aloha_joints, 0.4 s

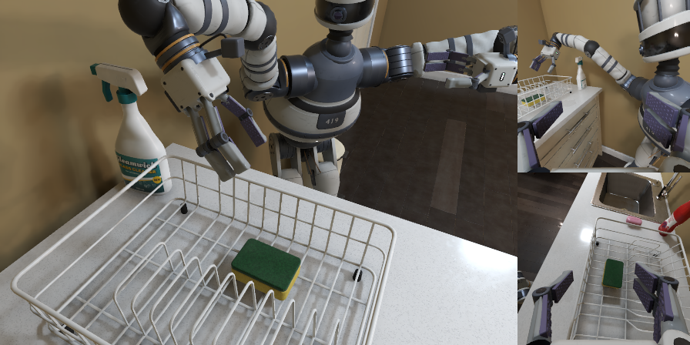R joints 159 10 -67 47 77 -103 80, 517 -388 210, 47 44 -76, 80 -58 16, 95. L joints 147 60 67 102 13 -72 94, 326 95 204, -35 -93 -7, -93 36 -3, 120. Torso joints 385. Camera 914 -495 496, -75 24 -62, 29 96 1
[2.561, 1.047, 1.164, 1.788, 0.221, -1.249, 1.640, 1.00, 2.773, 0.170, -1.164, 0.820, 1.349, -1.806, 1.388, 0.79, 0.385]

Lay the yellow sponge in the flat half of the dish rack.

done
